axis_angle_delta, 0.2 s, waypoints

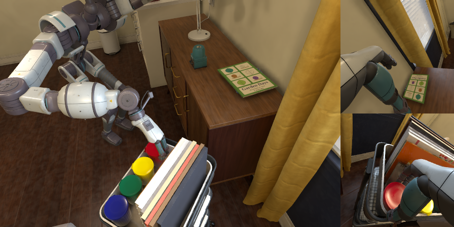R 845 -399 -6, -3 2 -100, 94 -34 -3, 81, tips 22 7 153, 30 108 154, 6 109 155. L 713 179 516, 26 -1 -97, -97 0 -26, 119, tips 22 14 152, 30 -130 154, 6 -130 154. Camera 1248 -816 763, -42 57 -71, 84 53 -8

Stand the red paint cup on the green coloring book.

right position: 0.0 0.0 9.0; rotation: 0.78 -0.28 -0.56 0.7; gripper: 6.7; thumb: 0.1 1.2 0.0; index: -0.1 -0.9 0.0; middle: 0.0 -0.4 0.0
left position: 0.0 0.0 0.0
